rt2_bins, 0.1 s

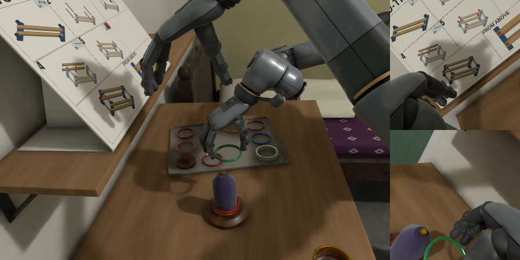R 523 100 170, 0 -1 -100, 95 31 0, 66, tips 16 3 124, 27 84 124, 6 87 125, -15 79 121. L 557 265 432, 0 0 -100, -100 0 0, 96, tips 17 13 122, 29 -106 123, 6 -107 125, -18 -107 121. Camera 452 714 617, 20 -83 -53, -98 -16 -11

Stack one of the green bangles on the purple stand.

0 129 138 128 128 128 142 120 128 128 128 128 128 128 128 128 128 128 128 128 128 128 128 128 128 128 0 128 128 128 128 128 128 128 128 128 128 128 128
